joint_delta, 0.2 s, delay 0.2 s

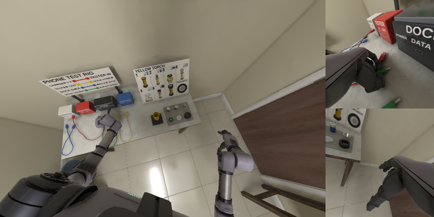R joints -18 15 121 10 -65 9, 383 -325 132, 0 0 -100, 100 0 0, 96, tips 15 -12 123, 26 105 124, 5 106 125, -16 106 122, -40 102 103. L joints -12 20 79 -20 -76 126, 294 540 -2, 17 10 -98, 38 -92 -2, 0, tips 15 -36 108, 22 -58 110, 5 -43 74, -11 -40 66, -27 -37 59. Torso joints 589. Base. Head 17 69. Camera 214 17 876, 35 11 -93, 30 -96 0

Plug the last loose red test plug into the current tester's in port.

R500501501500500501500t500500500 L500499496499502501500t503486492i499516491m500500497r500500497l500500497 B500500500
